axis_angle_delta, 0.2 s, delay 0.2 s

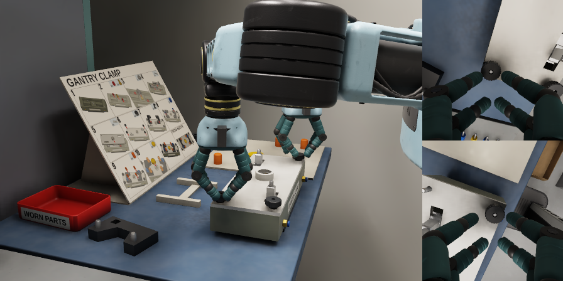R 325 -126 88, 0 0 -100, -94 -35 0, 34, tips 18 -25 131, 19 25 131, -19 15 128, -19 -13 128. L 416 166 89, 1 0 -100, -95 -30 0, 22, tips 20 18 130, 19 -20 131, -19 -10 128, -19 10 128. Base. Camera 201 833 370, 32 -91 -26, -94 -33 0

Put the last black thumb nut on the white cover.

right position: 5.3 -8.3 1.6; rotation: 0.00 0.00 1.00 30.1; gripper: 3.7; thumb: 0.0 -0.1 0.0; index: 0.0 0.2 0.0; middle: 0.0 1.1 0.3; ring: 0.0 -1.3 0.3
left position: -7.2 -1.6 3.2; rotation: 0.01 0.03 1.00 21.3; gripper: 1.2; thumb: -0.2 -0.2 0.1; index: 0.0 0.4 -0.1; middle: 0.0 -0.5 0.3; ring: 0.0 0.5 0.3
base: 0.0 0.0 -0.1
